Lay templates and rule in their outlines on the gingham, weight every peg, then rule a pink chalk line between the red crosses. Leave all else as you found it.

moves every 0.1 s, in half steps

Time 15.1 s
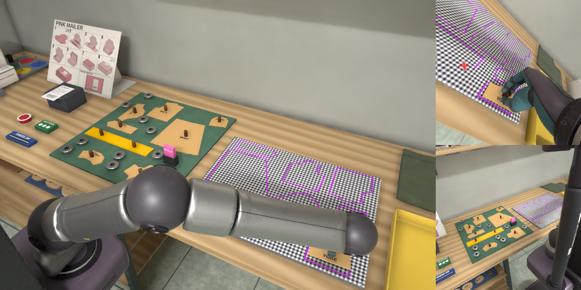C538 R566674365499600500543500590005t515534624i525554625m506554625r490543556l478541551e474593334

hold
hold
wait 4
R496498502
hold
hold
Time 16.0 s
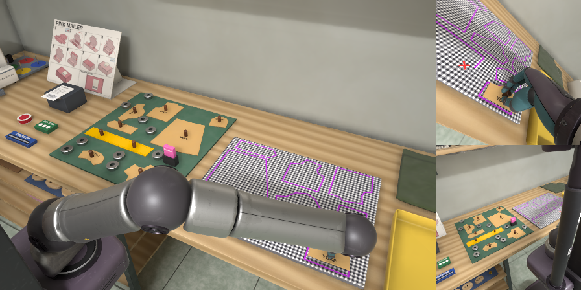C538 R566675365500600500543500590005t515534624i525554625m506554625r490543556l478541551e474593334

R496498500t503514496i497492497
hold
hold
R498498501
hold
R499500503
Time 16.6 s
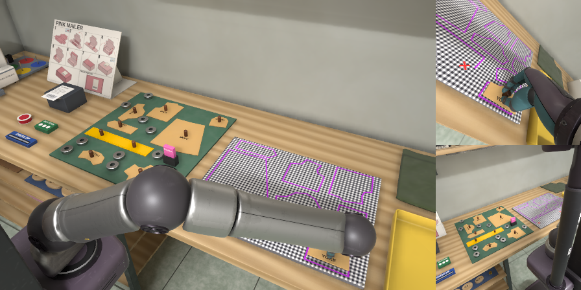C538 R565675365500600500543500590005t516535624i524555626m506554625r490543556l478541551e474593334

R499504503500502500500
R500510504500504500500
R500518504
R499522503500504500500t500513496
R498524501
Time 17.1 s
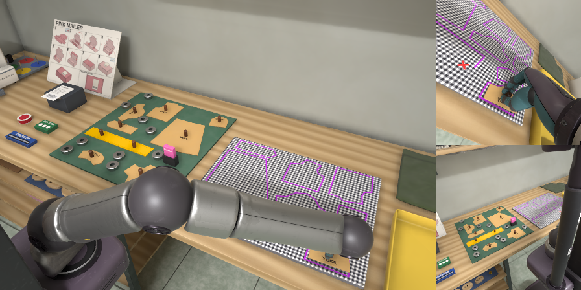C538 R566678366499600500545500589004t519535624i523552625m506556626r490543556l478541551e475594334

R497518499t497512496i499495498m500493497
R497512499t497508497i500498499m500494497
hold
hold
Rt497509497
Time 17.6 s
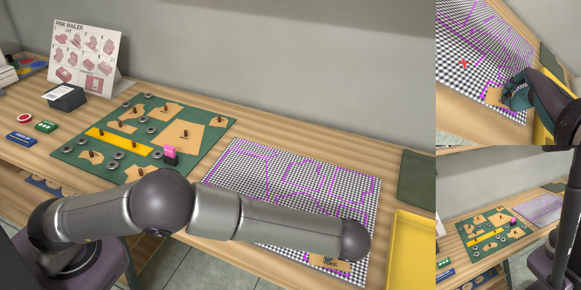C538 R566680366499600500546500589004t518534624i523551624m507555625r490543556l478541551e475595333

R498500501
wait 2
R498494501500502500500
R498490501500506500500t496509497i500501500
R497488504500516500500
R497490504500528500500
R496494506500534500500
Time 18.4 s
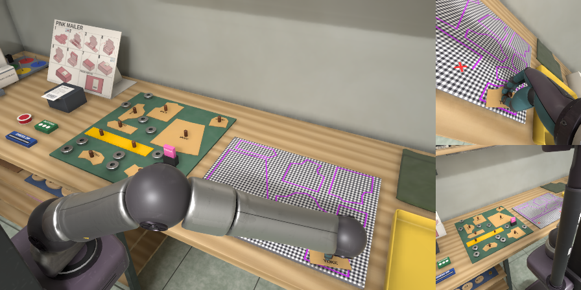C538 R566679367499600500554500584004t516535624i523552624m507557626r490543556l478541551e474592334

R497498504499534498500i499497499
R497504504499524498500t497509497m499492497
R496508502m499492496
R498508501t498510497
hold
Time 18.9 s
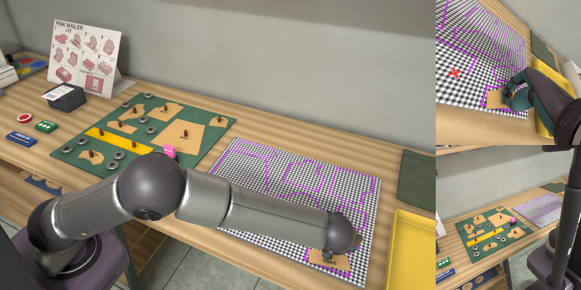C538 R565680367500600500564500577004t515534624i523550624m506557626r490543556l478541551e472589336

hold
hold
hold
R498494501500502500500
R498490501500506500500
